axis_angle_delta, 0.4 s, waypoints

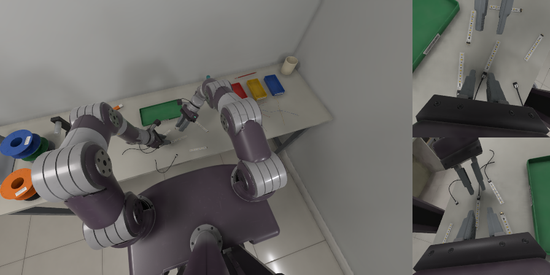R 474 -9 65, -34 70 -64, 94 30 -17, 28. L 433 86 40, 19 -47 -86, -93 -38 0, 28. Camera 3 -18 849, 42 -13 -90, -29 -96 0

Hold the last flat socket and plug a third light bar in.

right position: -5.1 -10.1 2.8; rotation: -0.22 0.94 -0.28 27.4
left position: -7.1 -14.6 1.7; rotation: 0.00 0.00 -1.00 21.7
